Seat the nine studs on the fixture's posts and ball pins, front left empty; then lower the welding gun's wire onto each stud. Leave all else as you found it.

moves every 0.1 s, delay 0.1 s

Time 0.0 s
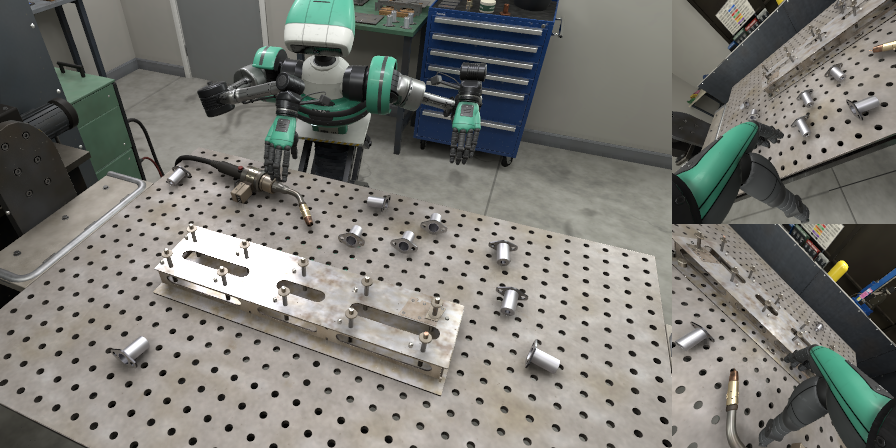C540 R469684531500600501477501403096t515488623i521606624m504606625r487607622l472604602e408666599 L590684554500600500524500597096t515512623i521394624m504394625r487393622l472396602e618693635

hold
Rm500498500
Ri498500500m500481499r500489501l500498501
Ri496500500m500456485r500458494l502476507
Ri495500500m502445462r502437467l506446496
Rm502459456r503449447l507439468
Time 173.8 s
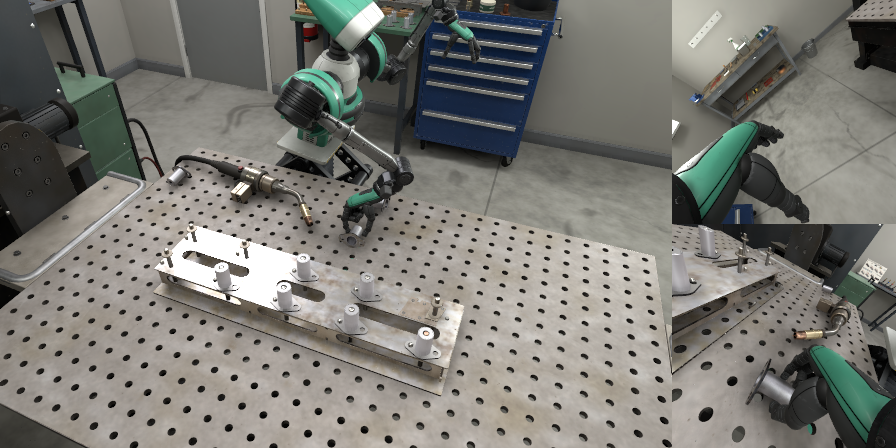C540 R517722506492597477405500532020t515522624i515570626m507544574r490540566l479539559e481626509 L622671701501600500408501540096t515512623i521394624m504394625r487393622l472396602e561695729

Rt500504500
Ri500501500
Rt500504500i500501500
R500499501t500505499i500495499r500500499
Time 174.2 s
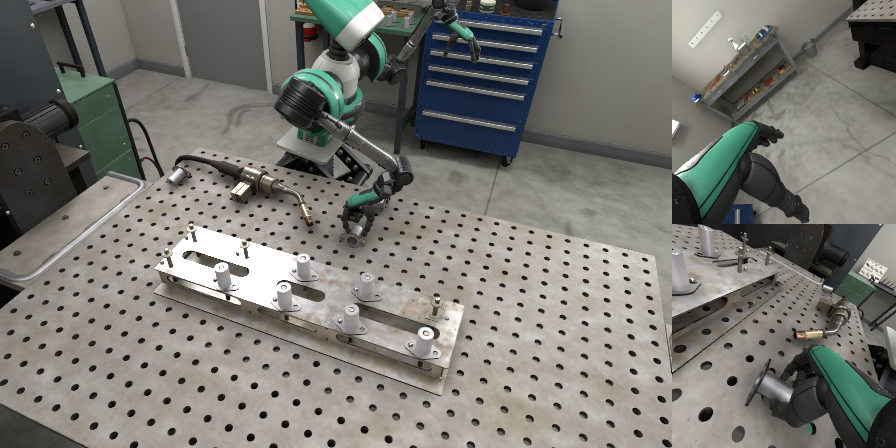C540 R517722506492597477405500532017t515525624i515570625m507544574r490540566l479539559e481626509 L622671701501600500408501540096t515512623i521394624m504394625r487393622l472396602e561695729

R500498501t501515496i502484496m500500498r500500497l500500498
R500497500501501500500t502524492i503475492m500500497
R499495499503503497500t502525491i504475491m500500497r500500497l501500497
R499491498504506494500t502526491i504474491m500500497r500500497
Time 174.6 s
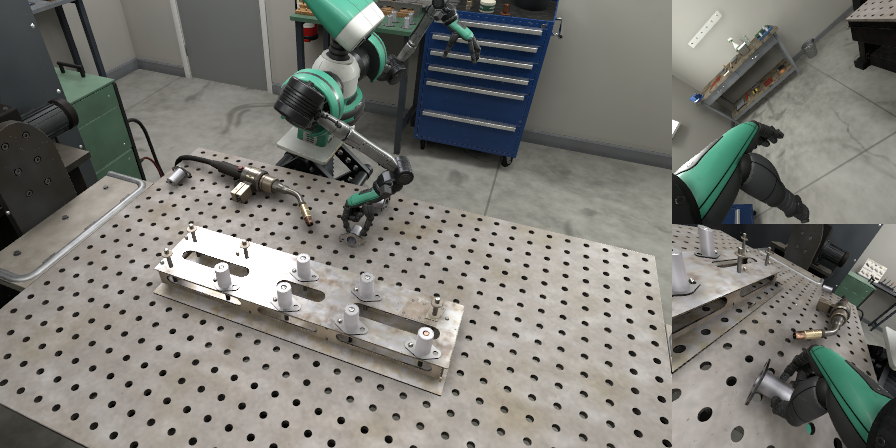C540 R517721507492597478405500533013t516528624i515568625m507544572r490540564l479539558e481626509 L622671701501600500408501540096t515512623i521394624m504394625r487393622l472396602e561695729

R498488497506509491500m500500497r500500497l501501498
R497486497508511489500m500500497r500500497l500500498
R497487497509511488500t503527490i503476491m500500497r500500497l500500498
R498489497509511488500t503526490i503476491m500500497l500500498
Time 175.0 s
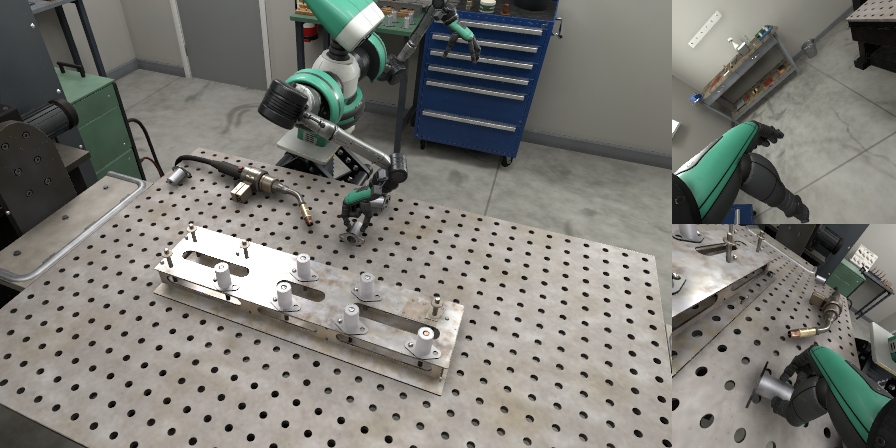C540 R516717506502599486410508544010t515530624i516565624m507544568r490540561l479540555e469627510 L622671701501600500408501540096t515512623i521394624m504394625r487393622l472396602e561695729

R498491497508512488500t502514495m500500497r500501497l500501498
R497491497508512488500t499489505i498512505m499500508r500500507l500499506
R497491496509511488500t499493505i498508505
R497492496509511488500t500496504i499506504
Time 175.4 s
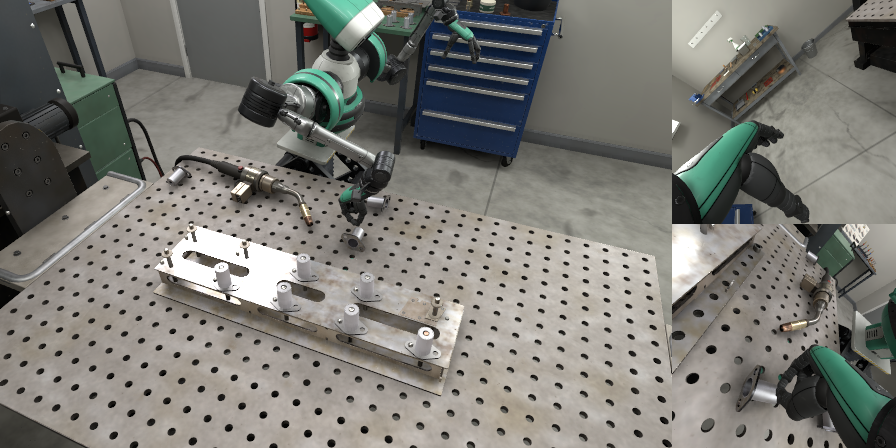C540 R516713505518598496421517559000t515542621i517554622m507543567r490540560l479540554e457627513 L622671701501600500408501540096t515512623i521394624m504394625r487393622l472396602e561695729

R497494497509512488500t500504501i500498501
R497496498509512488500t501507500i501495500
R497498498508511488500i500494500
R497498497508511489500i501494500
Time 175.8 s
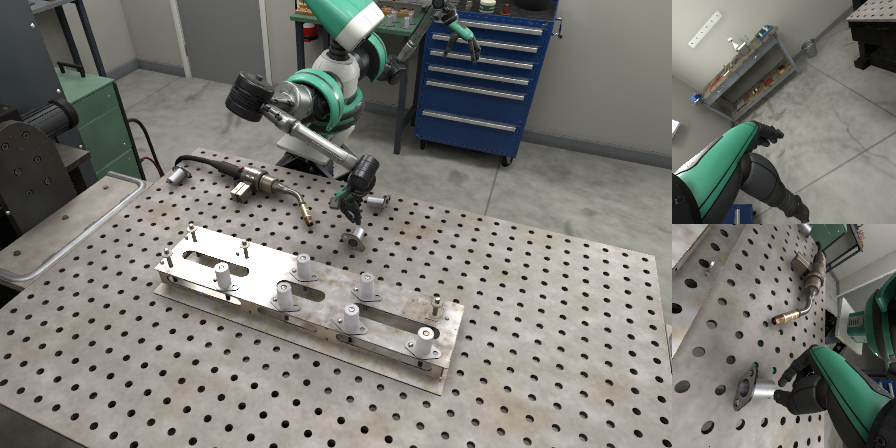C540 R516710504535593504436521574000t515540625i516558626m506544574r490540566l479539560e450626518 L622671701501600500408501540096t515512623i521394624m504394625r487393622l472396602e561695729

R497498498509511489500t500502500i501494500
R497498498509511488500t501512496i502488496m500500499r500500499l500501499
R497499498509511488500t502522491i504479491m500500497r500500497l501500497
R497499498508511488500t500511496i501491497l501501497
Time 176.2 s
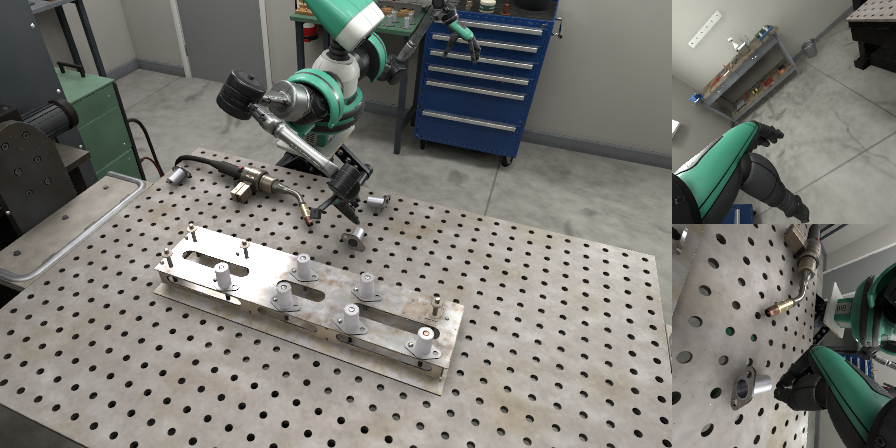C540 R515709503551585508452521585000t515541625i517552626m506544574r490540566l479539559e444626521 L622671701501600500408501540096t515512623i521394624m504394625r487393622l472396602e561695729

R497501498508511488500t500503499i500498500m500500497r500500497
R497503499509512487500t501503499i501497499m500500497r500501498l500501498
R497506499509512488500m500500499l500500499
R498508499509512488500t501504498r500501500l500500501
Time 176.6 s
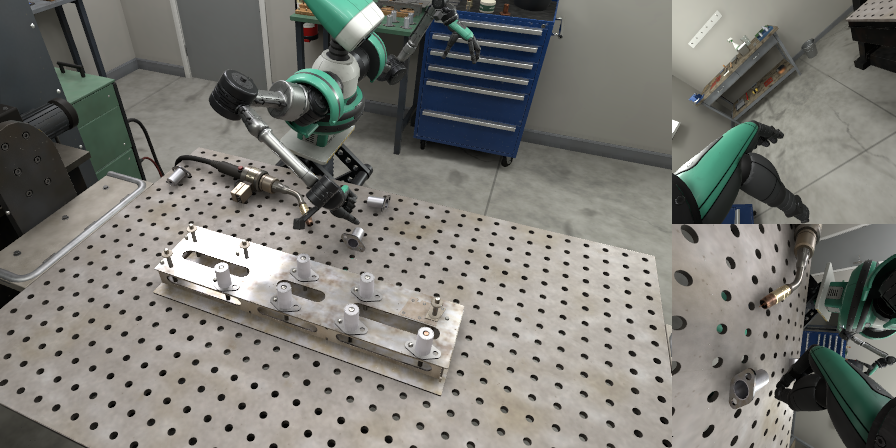C540 R515709502567574508471517594000t515541625i517552626m506544570r490540562l479540556e439628524 L622671701501600500408501540096t515512623i521394624m504394625r487393622l472396602e561695729

R498509499509511488500t500503498i500499499m500500502r500500501
R498509499508511488500t500502499i500501500m500500502r500500502l500500502
R498509499507510489500t500503499m500500503r500500502l500499502
R498509500507509490500
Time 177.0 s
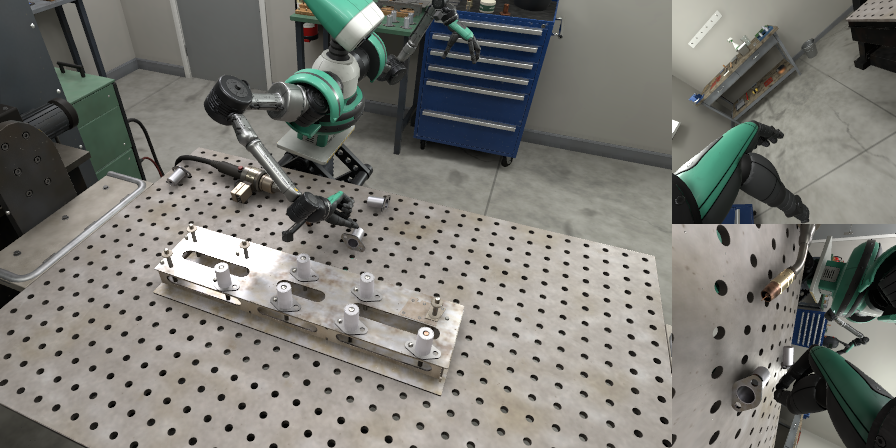C540 R514712502580560504489508599000t515539625i517550625m506544571r490541563l479540557e435632525 L622671701501600500408501540096t515512623i521394624m504394625r487393622l472396602e561695729

R498509500506507492500r500500501
R499508500504505494500t500503499
R500505500502503497500t500496500i499509502r500500501l500500501
R500503500t500483500i498522502m500500501
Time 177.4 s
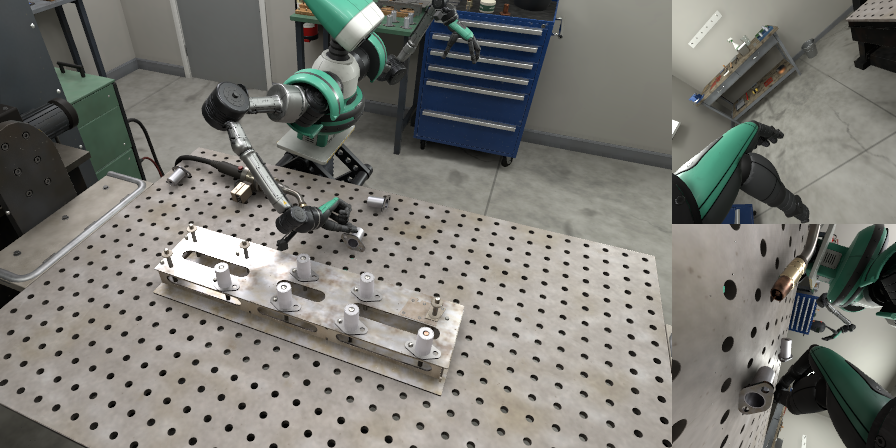C540 R514715501587550500500501600000t515539625i517550625m506544573r490541565l479539559e433636525 L622671701501600500408501540096t515512623i521394624m504394625r487393622l472396602e561695729

Rt500475500i498524501
Rt500477499i498526499r500500501
Rt501483498i499513498
Rt501490499
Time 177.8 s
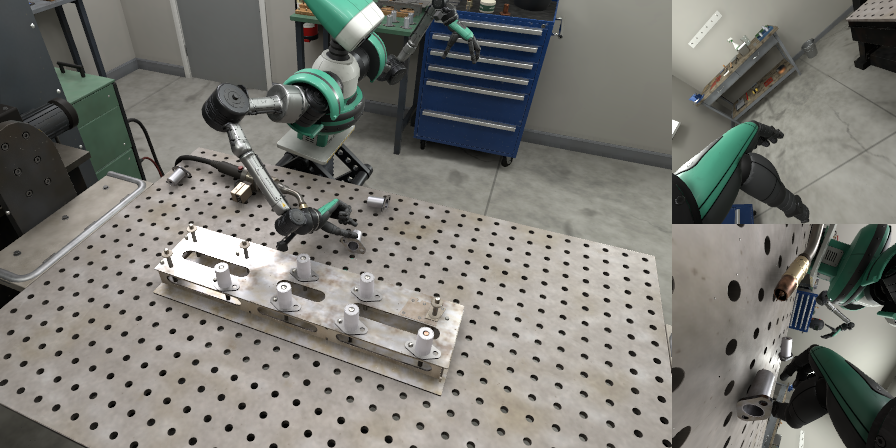C540 R514716501587549499501500600026t514518625i515575627m506544574r490541566l479539559e433636524 L622671701501600500408501540096t515512623i521394624m504394625r487393622l472396602e561695729

Rt501494499
hold
Rt501499500
Rt501501501
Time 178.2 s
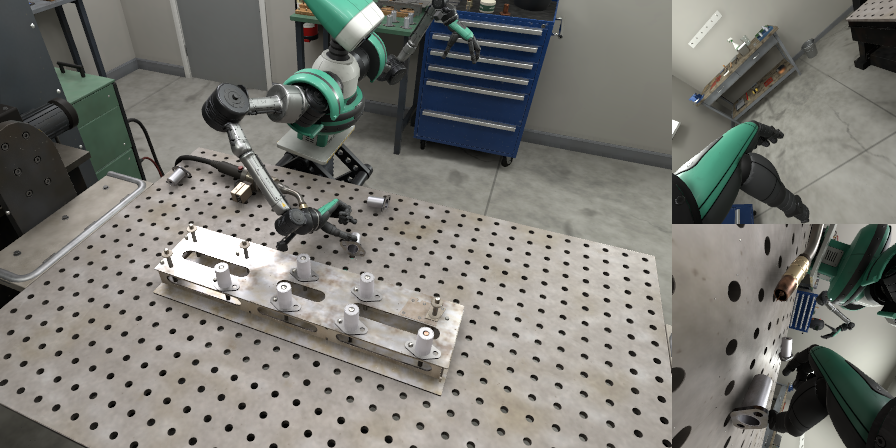C540 R514716501587549499501500600037t515510623i515580626m506544574r491541566l479539559e433636525 L622671701501600500408501540096t515512623i521394624m504394625r487393622l472396602e561695729

R500499500500500502500t501502501i500499500
R500498500500499507500t501503501
R501496500499499512500
R501495500499499515500t500503500
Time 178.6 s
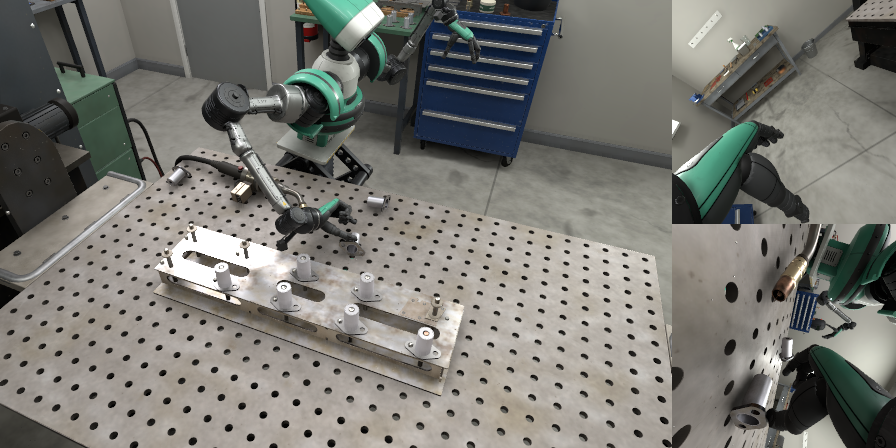C540 R514716501585553499501500600035t515511624i515580626m506544574r491541566l479539559e434635525 L622671701501600500408501540096t515512623i521394624m504394625r487393622l472396602e561695729

R501494500499499517500
R501494499499498518500
R502495499499498519500
R502495500500499519500
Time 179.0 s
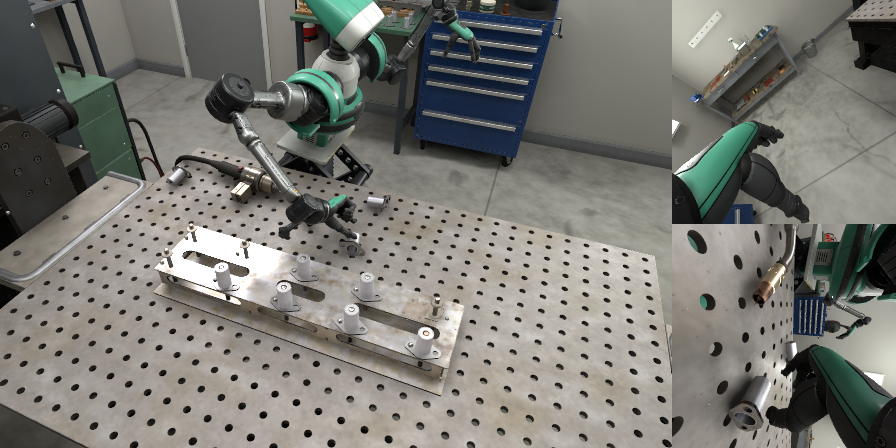C540 R514715501570571500499502600033t516514624i515580626m506544574r491541566l479539559e437630524 L622671701501600500408501540096t515512623i521394624m504394625r487393622l472396602e561695729

R502495500500499519500
R502495500499498518500
R502496500499498518500
R502496500499498518500
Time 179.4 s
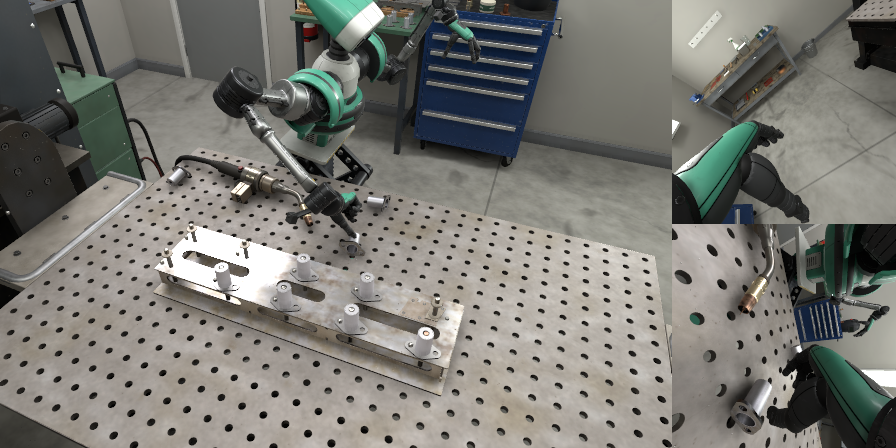C540 R514713501548587501496501600033t516514624i515580626m506544574r491541566l479539559e444625522 L622671701501600500408501540096t515512623i521394624m504394625r487393622l472396602e561695729

R502496499499499519500e516498491
R502496499499499518500
R502496500499499517500
R501497500500499515500
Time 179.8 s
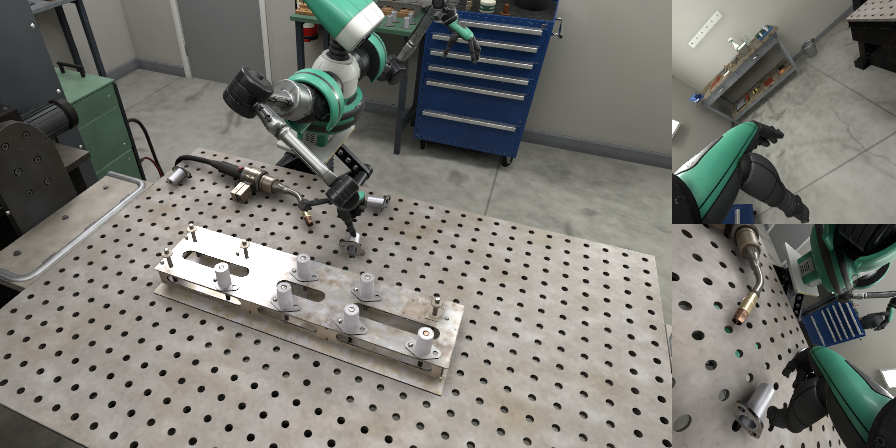C540 R514712501524597501493501600033t516514624i515580626m506544574r491541566l479539559e450624519 L622671701501600500408501540096t515512623i521394624m504394625r487393622l472396602e561695729

R501498500500499511500
hold
hold
hold
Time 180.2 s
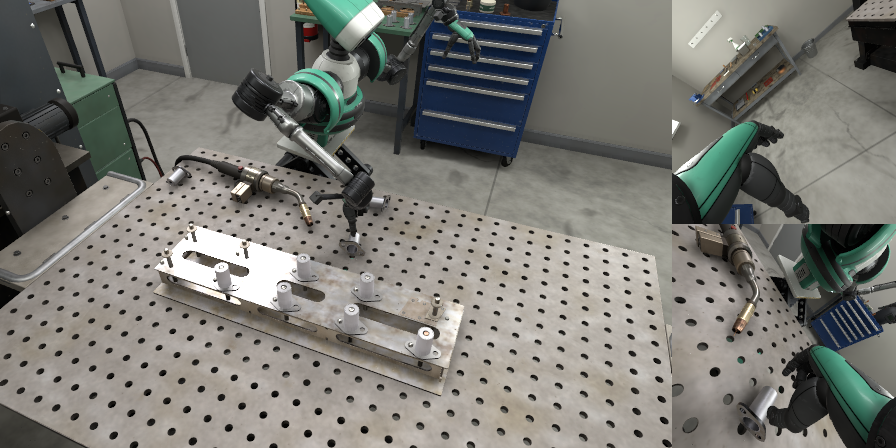C540 R514712501508600501492500600033t516514624i515580626m506544574r491541566l479539559e455624516 L622671701501600500408501540096t515512623i521394624m504394625r487393622l472396602e561695729

R499491501
R499482500
R499474500500499500500
R498472500499497501500
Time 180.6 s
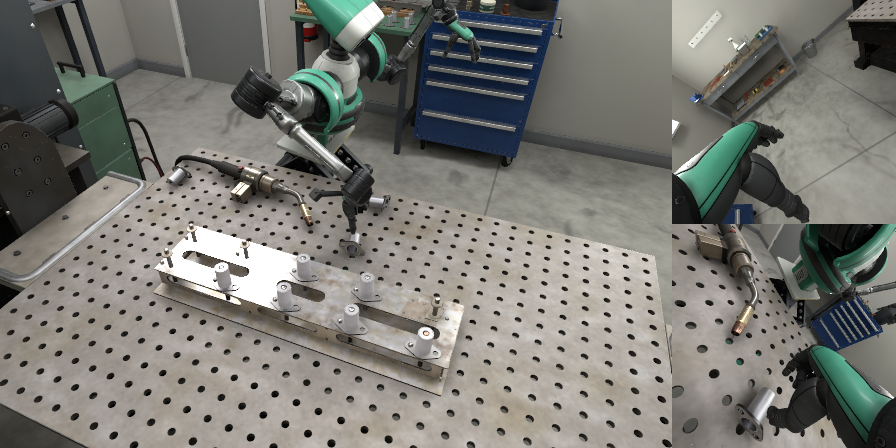C540 R513707501509600501492500600033t516514624i515580626m506544574r491541566l479539559e454621518 L622671701501600500408501540096t515512623i521394624m504394625r487393622l472396602e561695729

R496476500499493502500
R495484500498489502500
R494490500497485502500
R493494501497483503500
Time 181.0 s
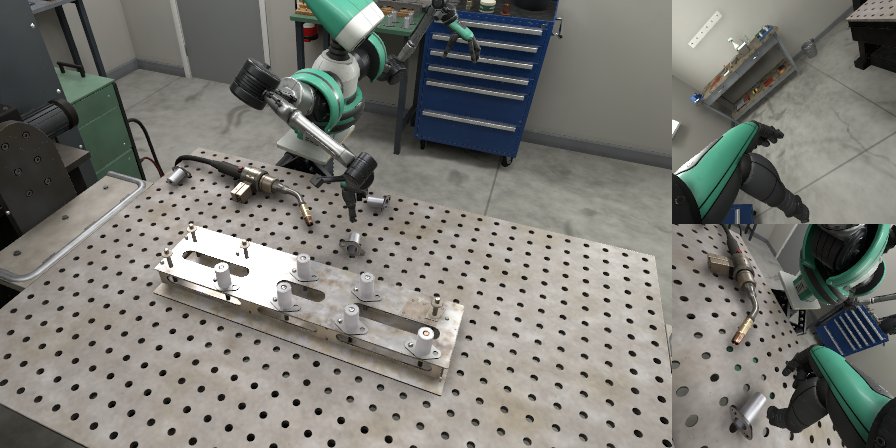C540 R512699501507600499483502598033t516514624i515580626m506544574r491541566l479539559e454619520 L622671701501600500408501540096t515512623i521394624m504394625r487393622l472396602e561695729

R493495501496482503500
R493495501496482503500
R492495501496481503500
R493496500496481504500
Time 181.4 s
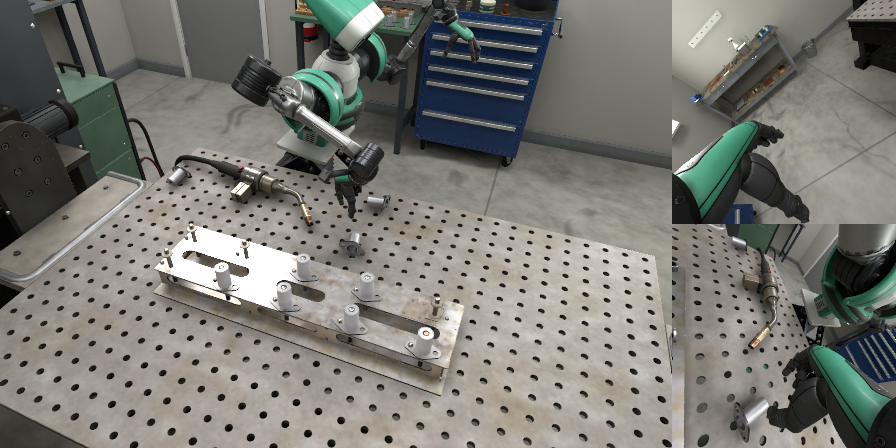C540 R509696501504600495459506591033t516514624i515580626m506544574r491541566l479539559e455617521 L622671701501600500408501540096t515512623i521394624m504394625r487393622l472396602e561695729

R496497501496481504500
R500497501496482504500
R503498501496482504500
R506500501495482505500
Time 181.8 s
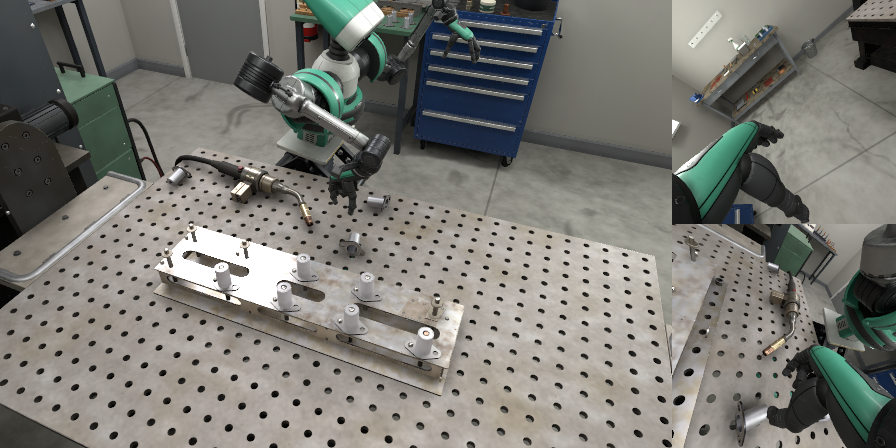C540 R507695501501600490435508576033t516514624i515580626m506544574r491541566l479539559e457615521 L622671701501600500408501540096t515512623i521394624m504394625r487393622l472396602e561695729

R508501501495482505500
R508501501495482505500
R508501501495482505500
R508501501495482505500
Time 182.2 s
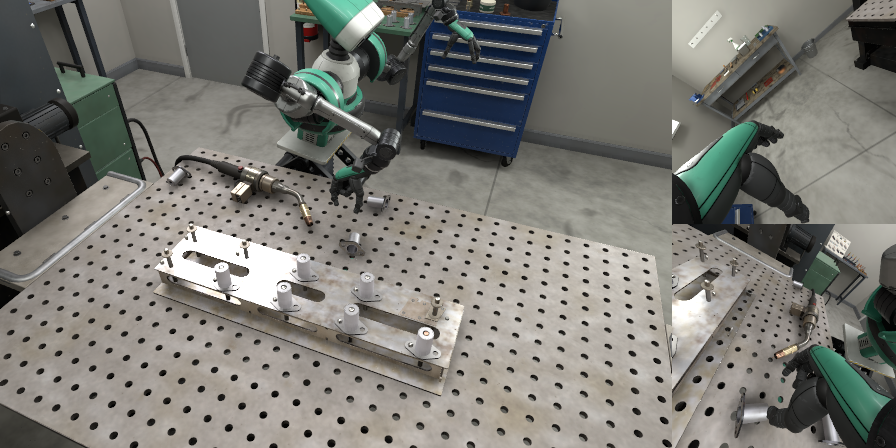C540 R510695501497599483418507556033t516514624i515580626m506544574r491541566l479539559e462615520 L622671701501600500408501540096t515512623i521394624m504394625r487393622l472396602e561695729

R508501502496482505500e515494501
R507501502496483504500
R507502501495483504500
R506506500496484504500
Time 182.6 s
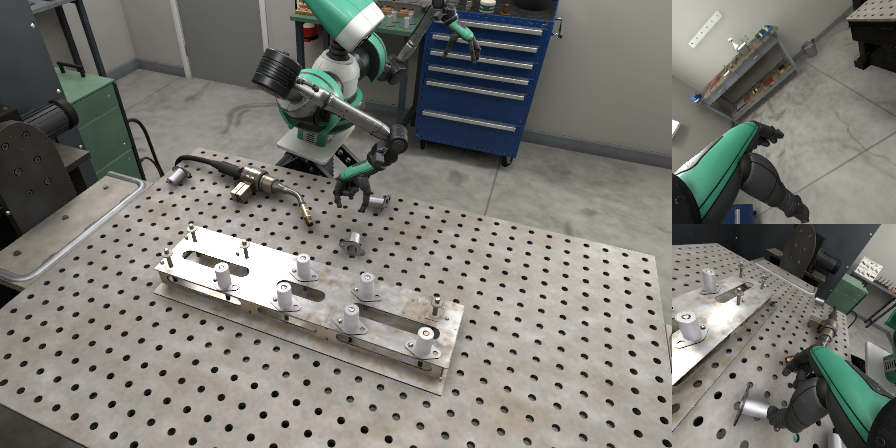C540 R513696502495597476406503533033t516514624i515580626m506544574r491541566l479539559e468613520 L622671701501600500408501540096t515512623i521394624m504394625r487393622l472396602e561695729

R504517499497489503500
R502527498498493502500
R501530497
R500527497
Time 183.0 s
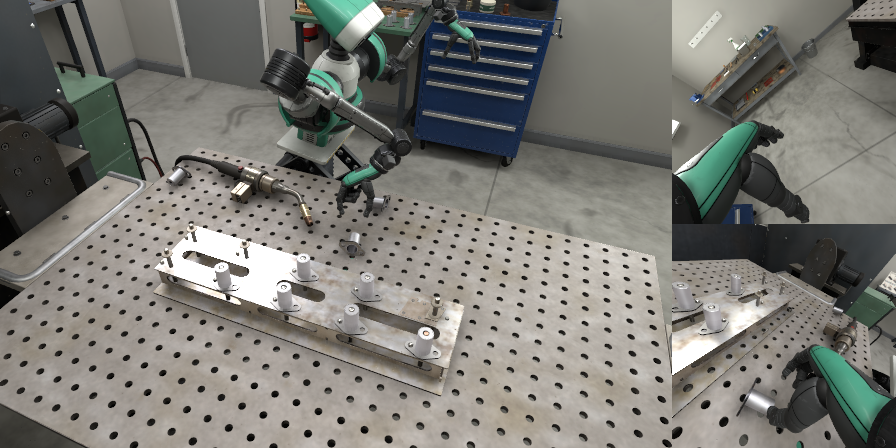C540 R515702501495596471401500517033t516514624i515580626m506544574r491541566l479539559e474613518 L622671701501600500408501540096t515512623i521394624m504394625r487393622l472396602e561695729

R500516498
hold
hold
hold
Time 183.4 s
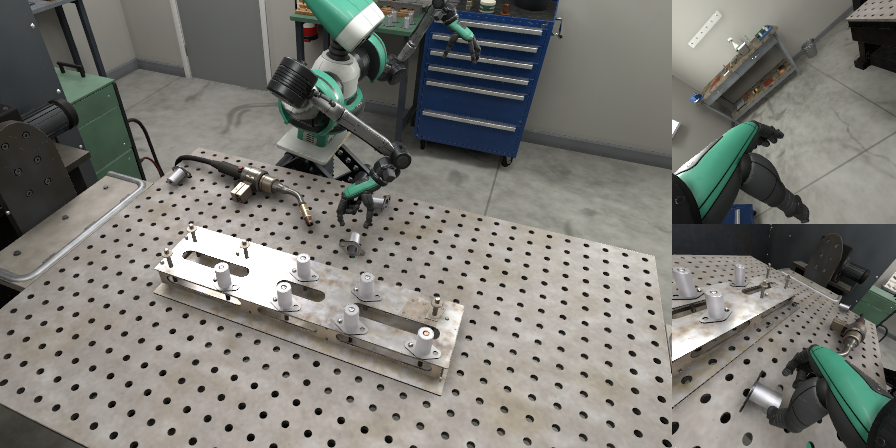C540 R515710500495595471401500516033t516514624i515580626m506544574r491541566l479539559e477616516 L622671701501600500408501540096t515512623i521394624m504394625r487393622l472396602e561695729

R500507499
R501514498
R501518498
R502519498t499502500i500497500
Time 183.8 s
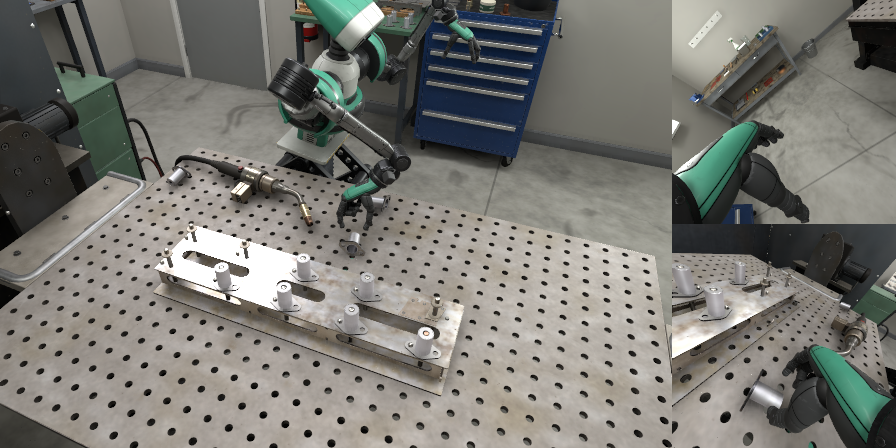C540 R515713500495595471401500516033t516514624i515580626m506544574r491541566l479539559e479618514 L622671701501600500408501540096t515512623i521394624m504394625r487393622l472396602e561695729

R501518498t499504500i500495500
R500515498t500504500i500495500
R500511499t500504500i500495500
R500508499t500504500i500494500
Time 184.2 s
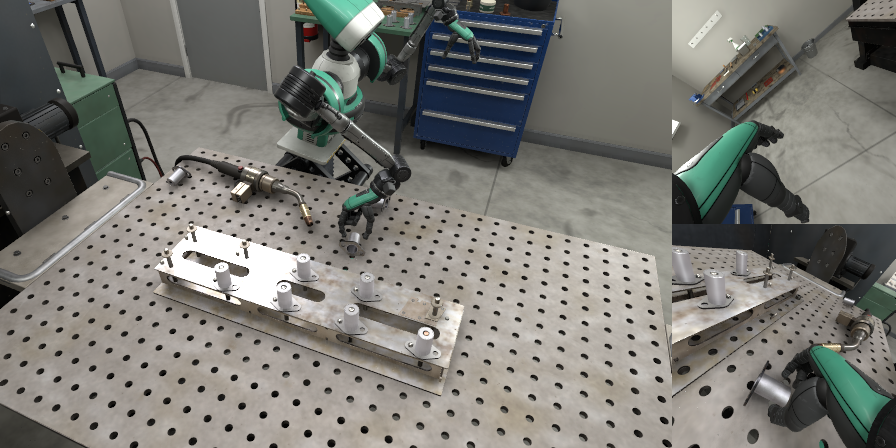C540 R515720499495595471401500516028t515517624i515576626m506544574r491541566l479539559e481621512 L622671701501600500408501540096t515512623i521394624m504394625r487393622l472396602e561695729

Rt500504500i500494500
Rt500504500i500494500
R500500500t500504500i500499500
Rt500504500
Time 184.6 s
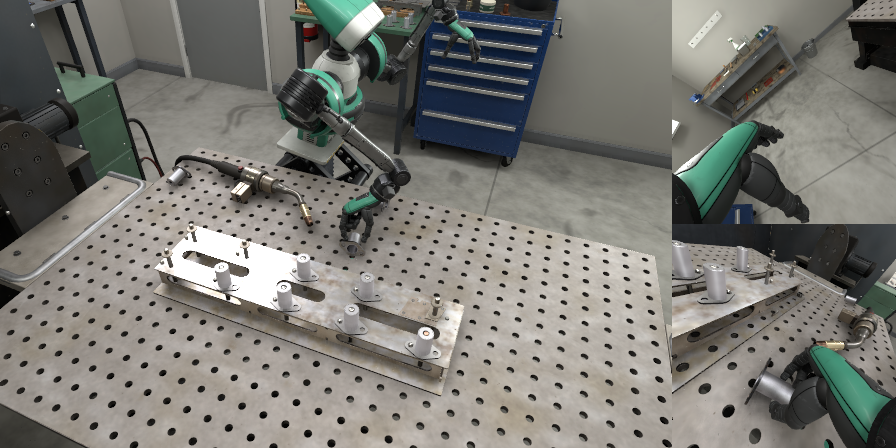C540 R515722499495595471401500516020t515522624i515570626m506544574r491541566l479539559e482622512 L622671701501600500408501540096t515512623i521394624m504394625r487393622l472396602e561695729

Rt500504500
Rt500504500
Rt500504500
Rt500504499i500493498
